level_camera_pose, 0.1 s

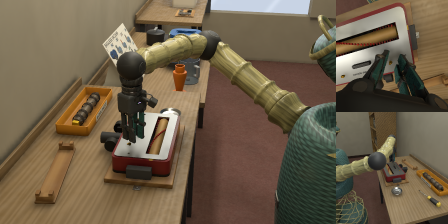R -101 659 1170, 1 100 0, -65 0 -76, 26. Camera 744, 1 44 90, 100 -2 0
R475665543501600500435500424026

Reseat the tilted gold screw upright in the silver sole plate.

R475667542500600500435500424026
